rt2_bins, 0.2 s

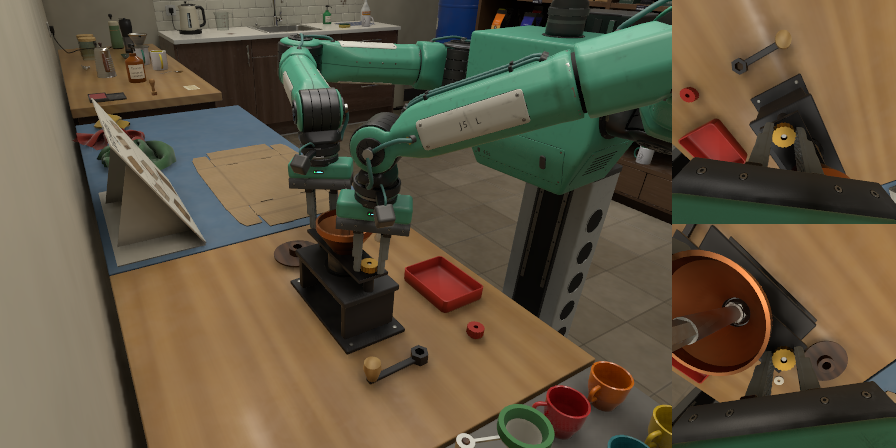R 597 -65 146, 0 6 -100, 74 -67 -4, 27. L 610 96 145, 0 -5 -100, 74 -67 4, 27. Base. Camera 1009 592 568, -49 -73 -48, -83 55 1

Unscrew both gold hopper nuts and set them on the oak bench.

0 128 128 128 128 128 129 255 128 128 128 128 127 129 254 128 128 128
